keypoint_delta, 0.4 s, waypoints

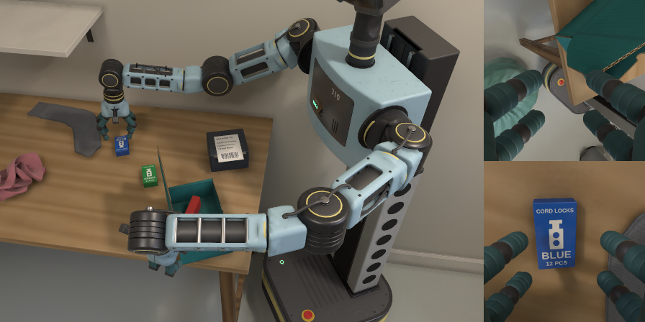R -404 961 1088, -12 99 -3, -97 -12 -23, 54, tips 19 -35 131, 19 35 131, -19 36 131, -19 -36 131. L -152 838 559, 6 90 44, 33 -43 84, 32, tips 19 24 132, 19 -24 131, -19 -24 131, -19 24 131. Base. Camera 1031, 0 71 71, 100 0 0

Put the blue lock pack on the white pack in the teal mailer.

R504548501500500500500500500t500500500m500500500r500500500 L500500500499502496502498504t500500500i500500500m500500500r500500500 B500500500
